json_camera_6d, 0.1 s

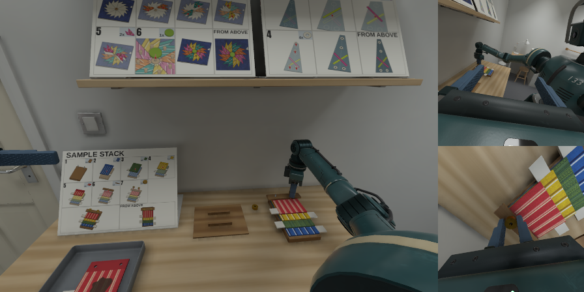R 313 199 727, 0 92 38, -41 35 -85, 25. L -256 40 211, 98 -1 20, 19 36 -91, 110. Base. Camera 534, 0 -92 -39
{"right": {"position": [0.313, 0.199, 0.727], "rotation": [0.914, 0.158, -0.374, -0.406, 0.347, -0.846], "gripper": 0.025}, "left": {"position": [-0.256, 0.040, 0.211], "rotation": [0.063, -0.933, -0.355, 0.191, 0.361, -0.913], "gripper": 0.110}, "base": [0.000, 0.000, 0.000]}

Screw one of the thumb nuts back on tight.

{"right": {"position": [0.312, 0.200, 0.727], "rotation": [0.954, 0.117, -0.276, -0.300, 0.353, -0.886], "gripper": 0.040}, "left": {"position": [-0.256, 0.040, 0.211], "rotation": [0.062, -0.933, -0.355, 0.191, 0.361, -0.913], "gripper": 0.110}, "base": [0.000, 0.000, 0.000]}
